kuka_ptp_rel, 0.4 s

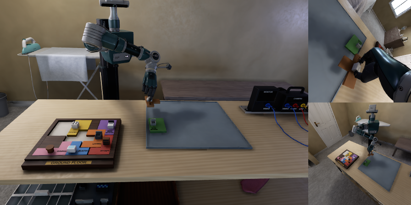R joints 108 20 -117 101 71 -87 109, 552 -50 95, -10 -14 -99, 86 -50 -1, 11, tips 15 27 124, 16 62 125, 6 44 65, -9 40 57, -21 40 52. Torso joints 620. Base. Camera 1285 -594 531, -70 55 -45, 60 80 4

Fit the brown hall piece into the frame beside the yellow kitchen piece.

PTP_REL {A1 3.94, A2 16.67, A3 -2.58, A4 7.38, A5 -7.19, A6 12.78, A7 -19.47}
GRIP(0.0)
SET_middle({middle_x 0.1, middle_y 0.6, middle_z -1.6})
SET_ring({ring_x -1.0, ring_y 0.7, ring_z -0.4})
SET_little({little_x -0.5, little_y 1.3, little_z -1.2})
